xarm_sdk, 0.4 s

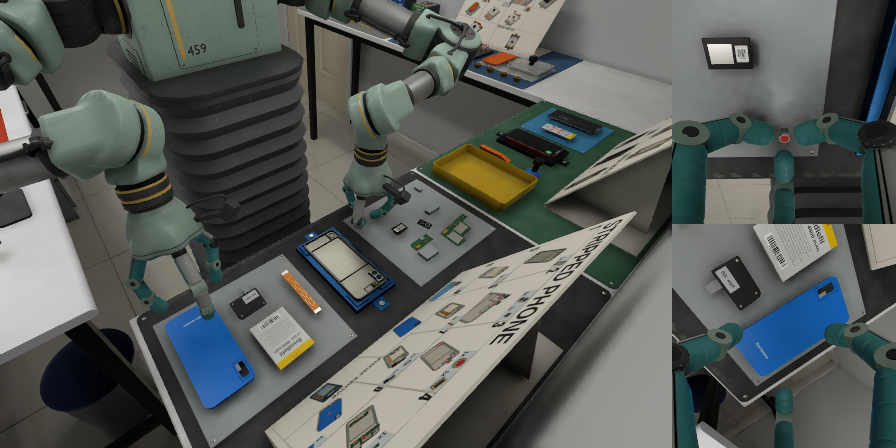R 440 -247 90, 32 -3 -95, 51 -84 20, 79, tips 0 -48 146, 41 24 146, -41 24 146. L 410 118 10, 0 0 -100, 50 -87 0, 20, tips 0 18 133, 16 -9 133, -16 -9 133. Base. Camera 793 -271 517, -56 45 -70, 62 78 1
right.set_servo_cartesian([440.3, -246.8, 90.4, 168.3, -14.6, 34.4])
right.set_gripper_position(475)
right.move_thumb(0.0, -48.1, 146.5)
right.move_index(41.0, 24.0, 146.5)
right.move_middle(-41.0, 24.0, 146.5)
left.set_servo_cartesian([410.4, 117.8, 9.7, 179.8, 0.1, 29.7])
left.set_gripper_position(121)
left.move_thumb(0.0, 18.1, 132.9)
left.move_index(15.8, -9.1, 132.9)
left.move_middle(-15.7, -9.1, 132.7)
base.move(0.0, 0.0, 0.0)

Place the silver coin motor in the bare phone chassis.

right.set_servo_cartesian([440.3, -246.7, 90.4, 168.3, -14.6, 34.4])
right.set_gripper_position(479)
right.move_thumb(0.0, -47.5, 146.4)
right.move_index(41.3, 24.3, 146.5)
right.move_middle(-41.3, 24.3, 146.5)
left.set_servo_cartesian([410.4, 118.0, 9.5, 179.8, 0.1, 29.7])
left.set_gripper_position(25)
left.move_thumb(0.0, 9.1, 132.9)
left.move_index(8.1, -4.6, 133.0)
left.move_middle(-8.2, -4.8, 132.9)
